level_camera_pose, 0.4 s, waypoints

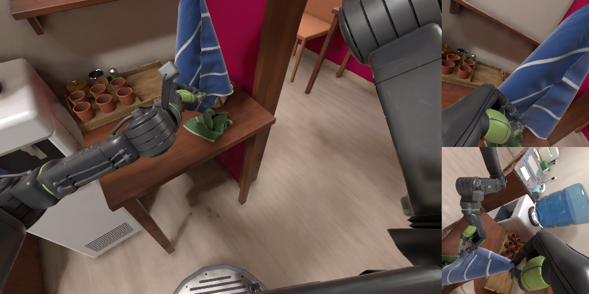R -45 106 460, -5 93 37, -91 12 -41, 0, tips 12 42 123, 17 51 125, 6 45 63, -10 43 56, -22 42 51. L -52 333 431, 67 43 61, 67 0 -74, 0, tips 16 -39 124, 17 -53 125, 7 -45 63, -10 -43 56, -22 -42 51. Base. Head -8 52. Camera 535, 0 79 61, 100 0 0
R489527365495593537409512459000t500500500i500500500m500500500r500500500l500500500 L487583358567543561567500426000t500500500i500500500m500500500r500500500l500500500 B500500500 E500500

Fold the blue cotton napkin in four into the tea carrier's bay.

R489527365495593537409511459000t504510497i501489495r499500500 Lt501488496i501510496l501501501 B497517466
